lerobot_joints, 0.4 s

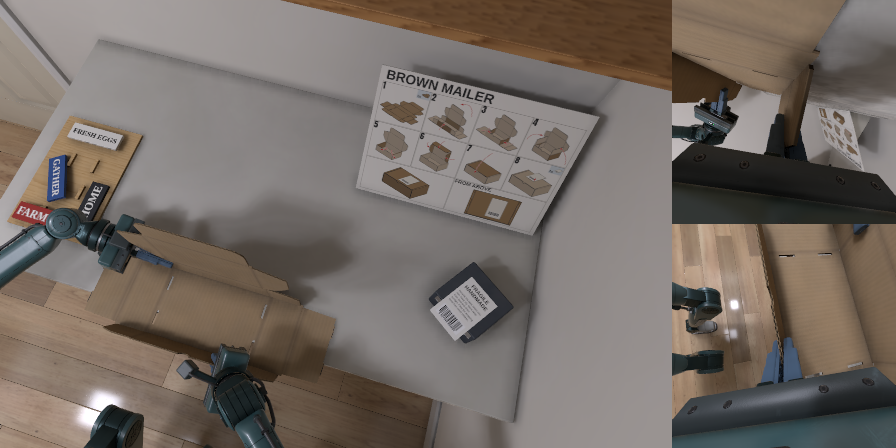R joints 114 58 -123 120 105 -39 -47, 432 -140 841, 20 53 -82, 96 7 28, 3. L joints 63 31 -61 68 128 -60 107, 579 39 860, 6 -94 -33, 100 7 0, 3. Torso joints 261. Base. Camera 451 -385 1792, 33 12 -93, 36 -93 0
{"right_j1.pos": 113.8, "right_j2.pos": 57.9, "right_j3.pos": -123.3, "right_j4.pos": 119.7, "right_j5.pos": 105.3, "right_j6.pos": -39.0, "right_j7.pos": -47.5, "right_grip.pos": 2, "left_j1.pos": 62.5, "left_j2.pos": 30.6, "left_j3.pos": -60.6, "left_j4.pos": 68.1, "left_j5.pos": 128.1, "left_j6.pos": -59.5, "left_j7.pos": 106.9, "left_grip.pos": 2, "t1.pos": 260.7, "forward.pos": 0.0, "left.pos": 0.0, "turn_left.pos": 0.0}

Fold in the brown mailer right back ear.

{"right_j1.pos": 113.5, "right_j2.pos": 58.2, "right_j3.pos": -123.0, "right_j4.pos": 119.5, "right_j5.pos": 106.1, "right_j6.pos": -39.0, "right_j7.pos": -48.4, "right_grip.pos": 12, "left_j1.pos": 62.5, "left_j2.pos": 30.5, "left_j3.pos": -60.6, "left_j4.pos": 67.7, "left_j5.pos": 128.2, "left_j6.pos": -59.7, "left_j7.pos": 107.1, "left_grip.pos": 0, "t1.pos": 260.5, "forward.pos": -0.2, "left.pos": 0.0, "turn_left.pos": 0.0}
